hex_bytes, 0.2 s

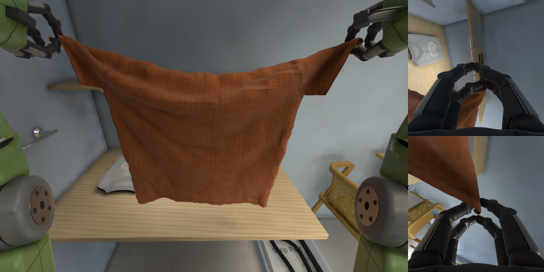R 339 -19 420, 17 31 94, -12 -94 33, 0, tips 18 -4 147, 18 12 149, -18 4 146, -18 -5 146. L -338 -17 423, -16 31 94, 12 -94 33, 0, tips 18 1 146, 18 -7 148, -18 8 141, -18 23 144. Base. Head 0 26. Camera 660, 0 44 90, 100 0 0

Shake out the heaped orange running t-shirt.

801800804800800800FFF8008008008008008008008008008008008007FF800804800800800FFF800800800800800800800800800800800800800800800800800
